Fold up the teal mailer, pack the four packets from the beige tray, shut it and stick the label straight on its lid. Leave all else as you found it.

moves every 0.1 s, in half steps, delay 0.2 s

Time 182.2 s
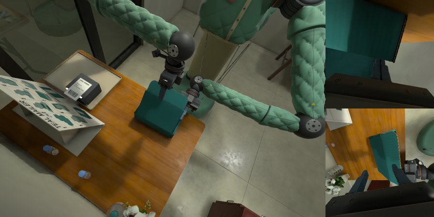C563 R519642340490598482547521586068e437598440 L542680328455520413589502454002e673641316

R502496501
R500496503
hold
hold
hold
R507528508504500498500
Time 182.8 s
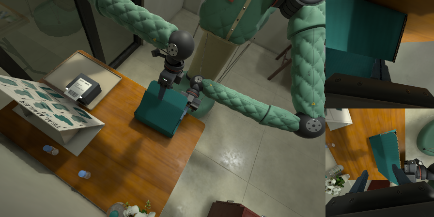C563 R518642340490598482547521586068e437598441 L542680328455520413589502454002e673641316

R511560514511498496500
R511574514516498493500
R508572512519500489500
R503574503523500488500
R498572493524500486481
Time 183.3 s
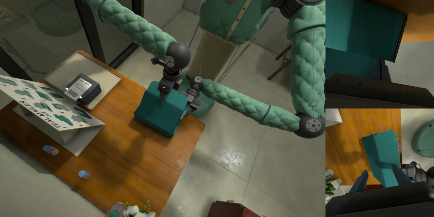C563 R520654343494599490547511588068e438604441 L542680328455520413589501454002e673641316

R496548492509500495500e511522486
R500524500491500505471
R500508500474500513500
R498506496466500519490
R495506491462500521490
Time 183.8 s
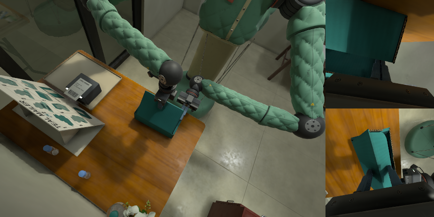C563 R520667342498600498547503588040e440610439 L542680328455520413589502454002e673642316

R496504489464500519500 L500496500503500500500
R496502492477500512497
hold
hold
hold
